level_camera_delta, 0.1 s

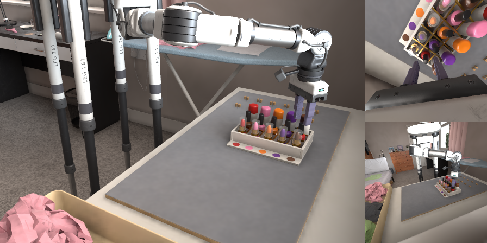R 350 423 915, 0 100 0, -32 0 95, 36. Base. Camera 540, 0 43 90, 100 0 0

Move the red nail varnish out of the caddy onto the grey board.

R500522499500500500500 B500500500
